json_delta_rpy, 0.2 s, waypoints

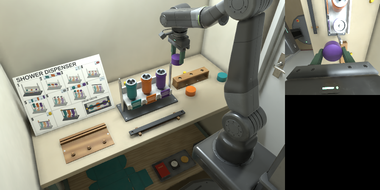R 498 -38 271, 0 0 -100, 100 -9 0, 58. Base. Camera -230 614 907, 63 -39 -67, -54 -84 -3

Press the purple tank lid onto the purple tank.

{"arm": {"position": {"x": 21.8, "y": 34.0, "z": 5.5}, "rotation": {"roll": 0.3, "pitch": 0.0, "yaw": 0.0}, "grip": 0.44}, "base": {"forward": -0.1, "left": -0.2, "turn_left": 0.0}}
